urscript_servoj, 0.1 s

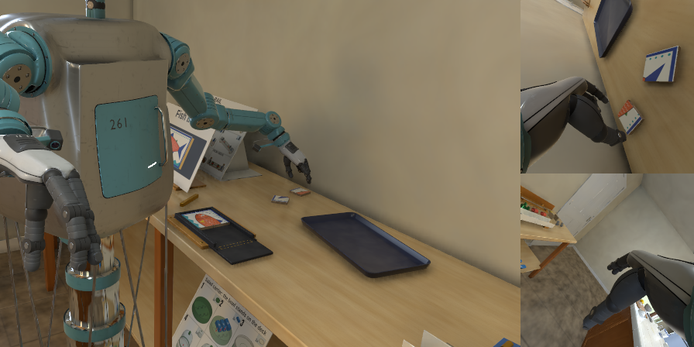R joints -21 61 39 134 36 -71 35, 411 -479 333, 36 -22 -91, 89 -21 40, 96, tips 15 -12 123, 21 106 124, 4 106 125. L joints -15 49 47 51 84 -57 -101, 244 760 61, 14 40 -90, -94 33 0, 45, tips 15 -6 124, 15 -88 125, 7 -44 74. Torso joints 439. Base. Camera 767 -804 572, -38 88 -29, 91 42 7
servoj([-0.3671, 1.0681, 0.6753, 2.3394, 0.6248, -1.2343, 0.6166]) # right
rq_move(0) # right
set_thumb([0.015, -0.012, 0.123]) # right
set_index([0.021, 0.106, 0.124]) # right
set_middle([0.004, 0.106, 0.125]) # right
servoj([-0.2620, 0.8623, 0.8254, 0.8923, 1.4695, -0.9870, -1.7611]) # left
rq_move(135) # left
set_thumb([0.015, -0.006, 0.124]) # left
set_index([0.015, -0.088, 0.125]) # left
set_middle([0.007, -0.044, 0.074]) # left
set_torso([0.439])
set_base([0.000, 0.000, 0.0000])

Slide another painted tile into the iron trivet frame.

servoj([-0.3663, 1.0694, 0.6736, 2.3391, 0.6243, -1.2344, 0.6180]) # right
servoj([-0.2264, 0.8628, 0.8089, 0.8400, 1.4735, -0.9811, -1.8034]) # left
set_thumb([0.015, -0.005, 0.125]) # left
set_index([0.016, -0.088, 0.125]) # left
set_base([0.000, 0.000, 0.0001])
